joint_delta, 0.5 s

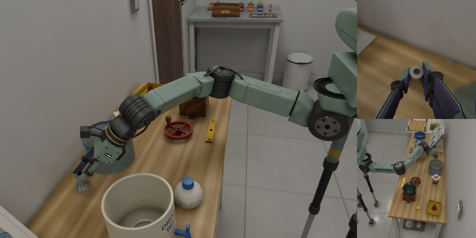R joints 22 101 -84 82 -111 64 46, 933 255 87, 66 24 -71, 34 -94 0, 22. Torso joints 538. Base. Camera 573 771 623, 13 -83 -55, -99 -13 -5

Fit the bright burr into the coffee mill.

R563582576522586598501491
